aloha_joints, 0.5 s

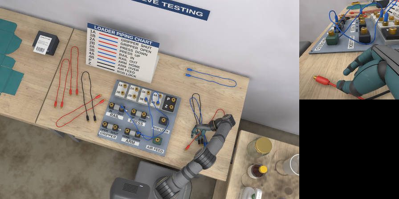R joints 37 50 16 76 22 104 -81, 383 -73 34, -75 21 -63, 27 96 0, 6, tips 13 26 104, 13 52 106, 5 36 62. Torso joints 495. Base. Camera -40 99 1957, 28 7 -96, 29 -96 2
[0.637, 0.875, 0.275, 1.329, 0.386, 1.823, -1.415, 0.07, 0.013, 0.026, 0.104, 0.013, 0.052, 0.106, 0.005, 0.036, 0.062, 0.495, 0.000, 0.000, 0.000]

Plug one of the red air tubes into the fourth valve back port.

[0.681, 0.819, 0.264, 1.498, 0.413, 1.704, -1.450, 0.08, 0.013, 0.026, 0.104, 0.013, 0.053, 0.106, 0.005, 0.036, 0.062, 0.495, 0.000, 0.000, 0.000]
